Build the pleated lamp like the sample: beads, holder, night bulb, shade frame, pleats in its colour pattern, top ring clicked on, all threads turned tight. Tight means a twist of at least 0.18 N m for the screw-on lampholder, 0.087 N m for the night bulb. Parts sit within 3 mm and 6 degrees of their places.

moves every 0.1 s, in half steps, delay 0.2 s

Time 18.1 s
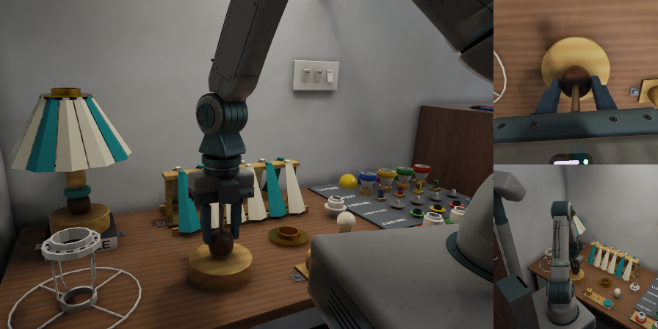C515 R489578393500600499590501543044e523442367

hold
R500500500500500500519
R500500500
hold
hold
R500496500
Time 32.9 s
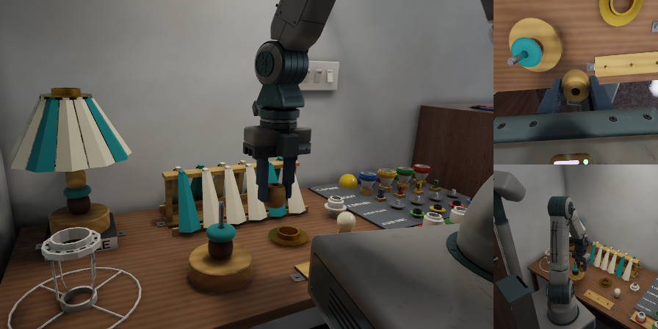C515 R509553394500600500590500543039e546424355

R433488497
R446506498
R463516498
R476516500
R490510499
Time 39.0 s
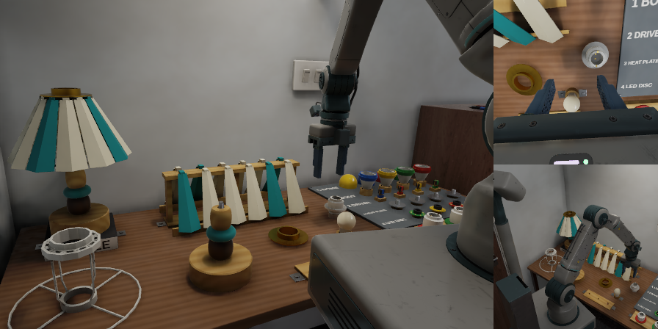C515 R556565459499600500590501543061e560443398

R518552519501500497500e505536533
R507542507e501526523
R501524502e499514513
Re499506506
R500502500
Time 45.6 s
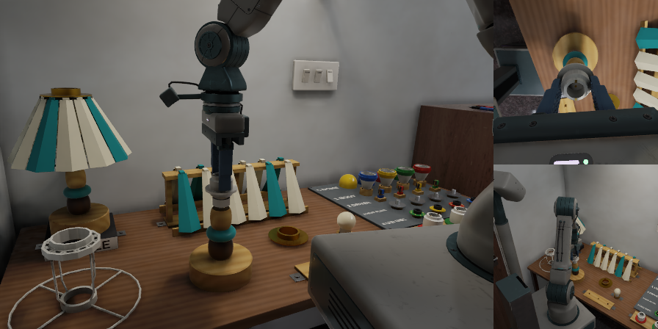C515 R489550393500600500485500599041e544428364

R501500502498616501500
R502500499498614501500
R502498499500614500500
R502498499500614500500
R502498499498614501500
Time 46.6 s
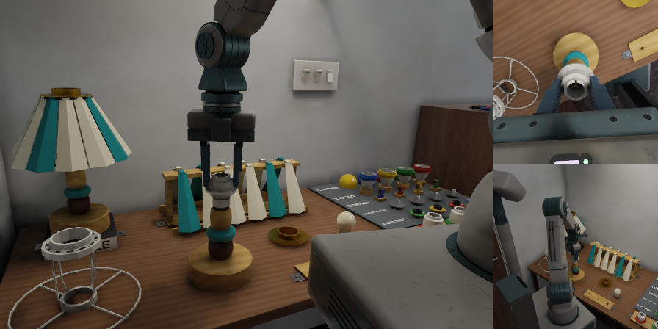C515 R489550393500600500599500483041e536428352

R500498500501614502500
R500498500501614502500
R501498502501614502500
R501498502501614502500
R501498502501614502500
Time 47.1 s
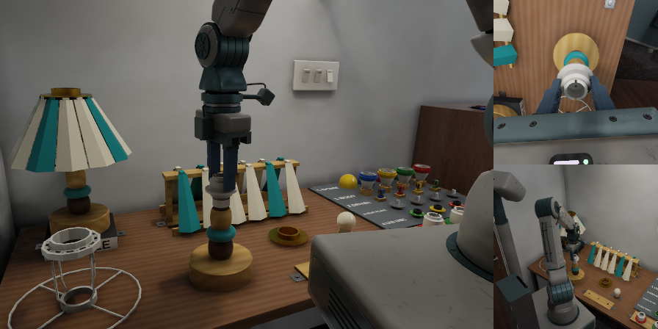C515 R489550393500600500531500405041e531430345

R501498502501614502500
R499498503501608502500
R499498503501570502500
R499498503501530502500
hold
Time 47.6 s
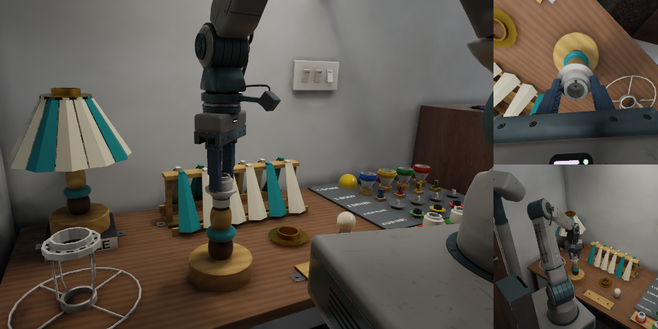C515 R489550393500600500454500411041e526433339

hold
R500500500500500500500
hold
hold
hold
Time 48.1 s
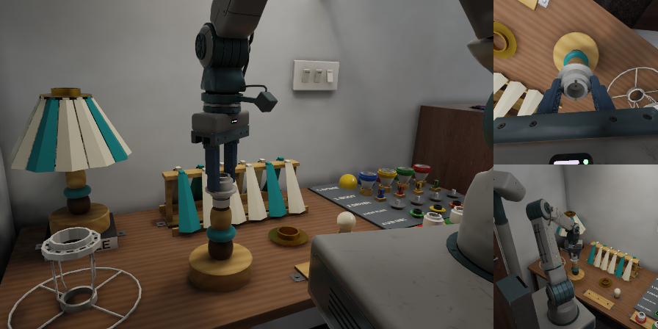C515 R489550392500600500451500413041e526433338

R501500502500498500520
hold
R500500500
hold
R500500500500496500500
R500500500500460500500
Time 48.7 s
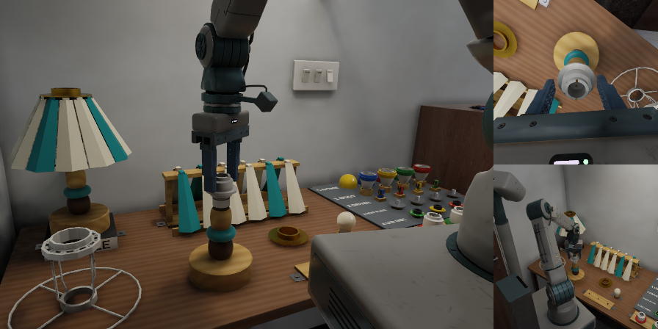C515 R489550393500600500451500413061e526433338

R501498502500416500500
R501498502500388500500
R501498502500382500500
R500500500500380500500
R500500500500380500500
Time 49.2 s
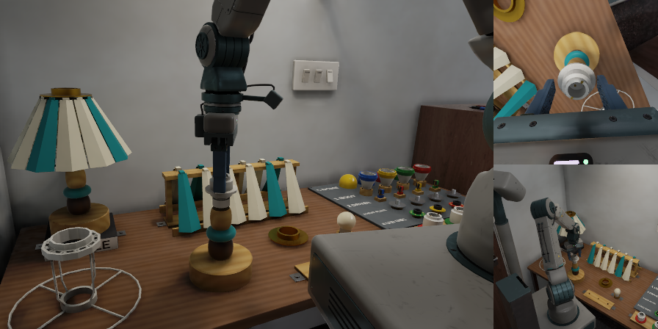C515 R489550393500600500517500402061e530430344

R502500499502380499500
R499500498502380499500
R499500498500380500500
R500500500499382498500
R501498502499382498500
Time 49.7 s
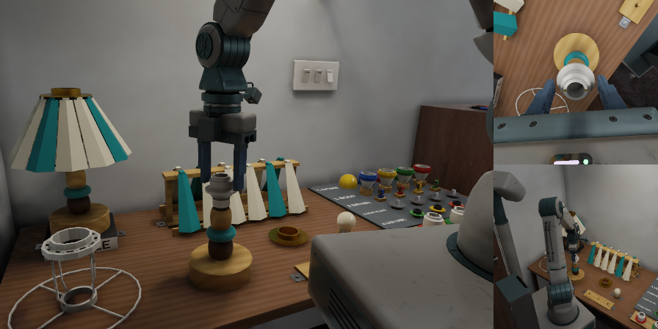C515 R489550393499600500597501475061e535428352

R500498500500380500500
R500500500500380500500e514498522
R502502499500380500500
R500502500500380500500
R500500500500380500500
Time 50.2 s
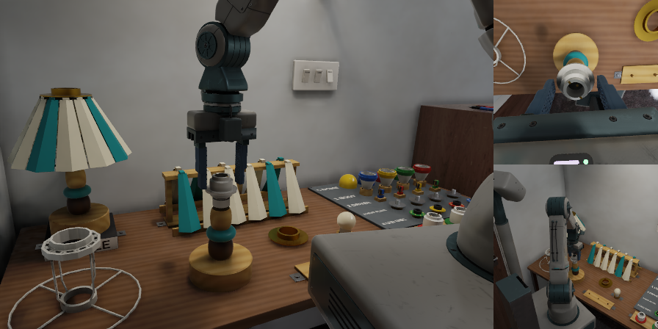C515 R489550393499600500577501563061e540428358

R500500500502380499500
R501500497502380499500
R500500500500382500500
R501500502500382500500
R501500502500380500500
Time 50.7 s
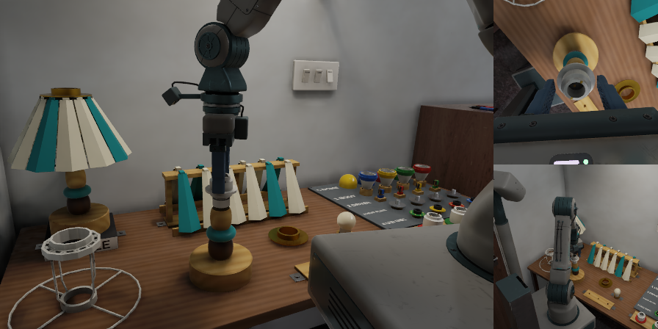C515 R489550393500600500484500599061e544428365

R501500497502380499500
R499500498502380499500e513504523
R500500500500380500500
R500500500500380500500
R501500502500382500500
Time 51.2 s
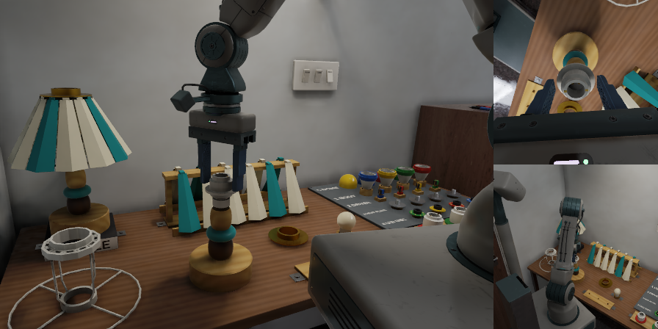C515 R489550393500600500407500536061e548429372

R500500500500380500500
R500500500500384500500
R500500500500418500500
R500500500500462500500
hold
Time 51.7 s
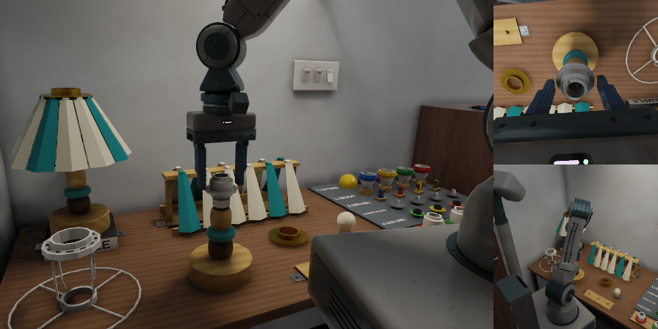C515 R489550393500600500417500445061e553431380

R502500499500500500478
hold
hold
hold
hold
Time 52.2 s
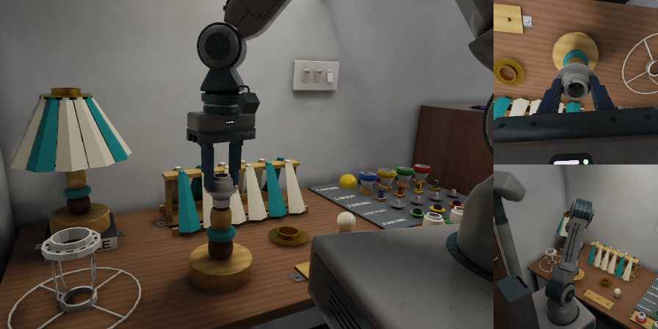C515 R489550393500600500419500442041e553431380

hold
R500500500500546500500e488494479
R500500500500594500500
R500500500500620500500
R500500500500620500500
R500500500500620500500
R500500500500620500500
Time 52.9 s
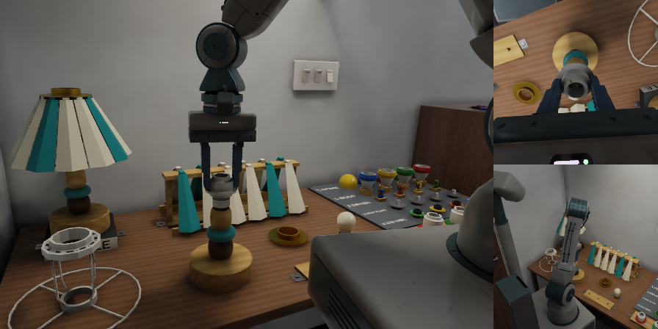C515 R489550393500600500400500499041e549430373

R500500500500620500500
R500498500500620500500
R500498500500620500500
R500498500500620500500
R500498500501620502500
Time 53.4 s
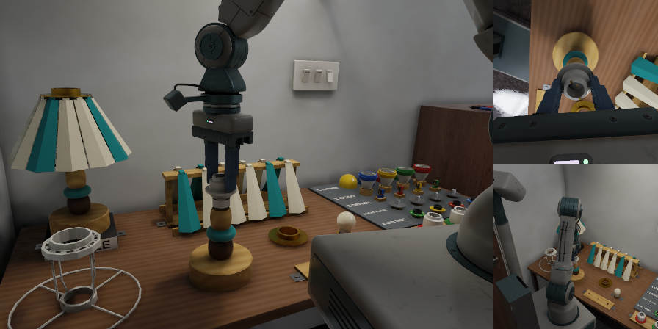C515 R489550393500600500458500591041e545428366

R500498500501620502500
R500498500498618501500
R500498500498618501500
R500498500500620500500
R501498502500620500500e479500468
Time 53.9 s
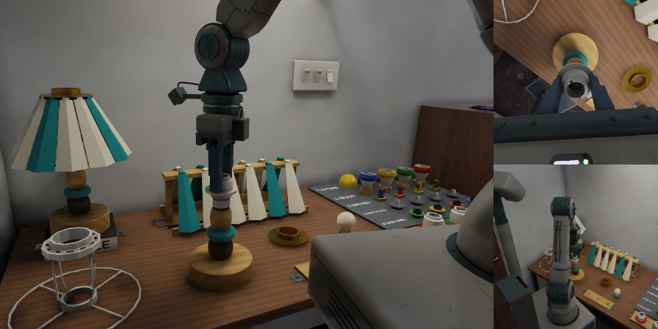C515 R489550393500600500548500588041e541428360

R501498502500620500500
R501498502501620502500
R501498502501620502500
R501498502501620502500
R501498502500620500500
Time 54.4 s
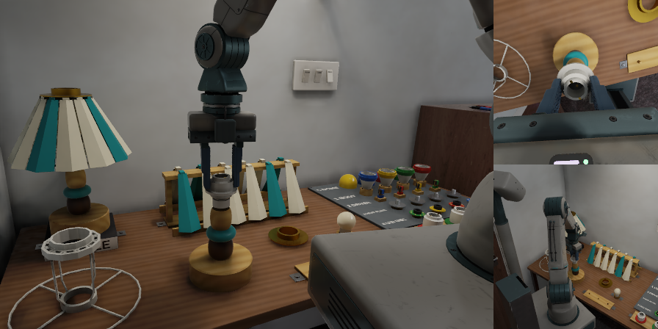C515 R489550393500600500600500493041e536428353

R501498502500620500500
R501498502501620502500
R501498502501620502500
R501498502501620502500
R501498502501620502500
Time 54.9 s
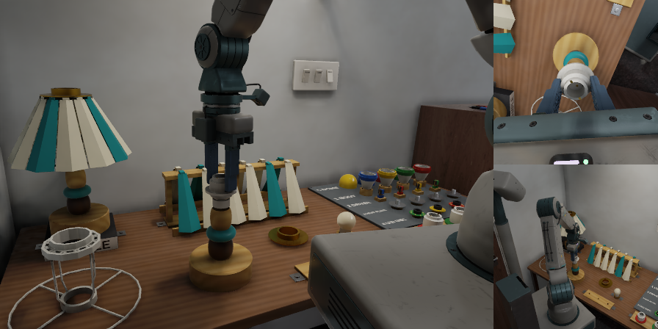C515 R489550393500600500553500415041e531430346

R501498502501620502500
R501498502500612500500
R501498502500574500500
hold
hold
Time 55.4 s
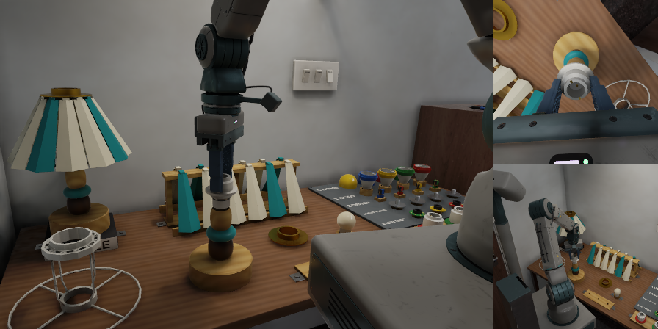C515 R489550393500600499457499410041e526433339

hold
R501498502500498500520
hold
hold
hold
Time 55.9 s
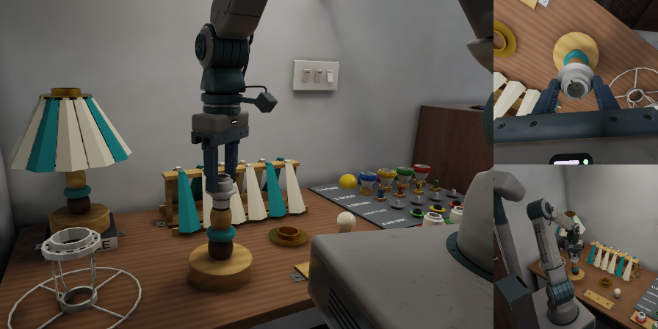C515 R489550393500600500452499412061e526432339

R500500500502474499500
R500500500502432499500
R500500500500396500500
R502500499500382500500
R502500499500380500500e521490527
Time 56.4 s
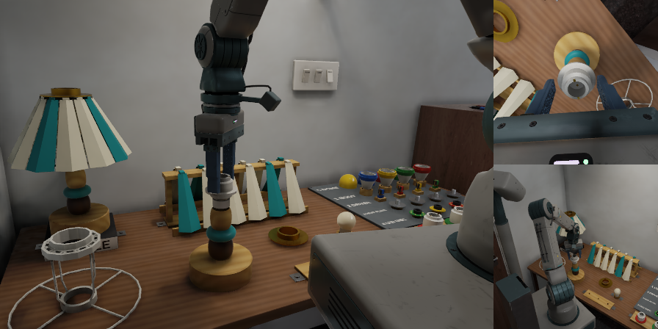C515 R489550393500600500490500400061e528431342

R500500500500380500500
R500500500499380498500
R500500500499380498500
R500500500500380500500
R500500500500380500500
